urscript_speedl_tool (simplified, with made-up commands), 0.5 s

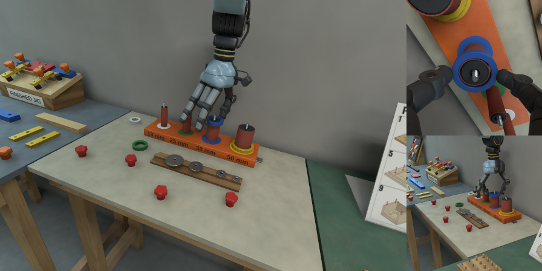R 69 264 610, 0 100 0, -74 0 -67, 56, tips 0 -40 176, 30 95 176, 0 39 178, -30 107 171. Camera 384, 6 49 87, 99 -12 0

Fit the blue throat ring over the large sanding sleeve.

speedl(in_tool([0.001, -0.002, 0.104, 0.00, 0.00, 0.00]), a=5)
rq_move(186)
set_thumb([0.000, 0.000, 0.000])
set_index([0.000, 0.000, 0.000])
set_middle([0.000, 0.000, 0.000])
set_ring([0.000, 0.000, 0.000])
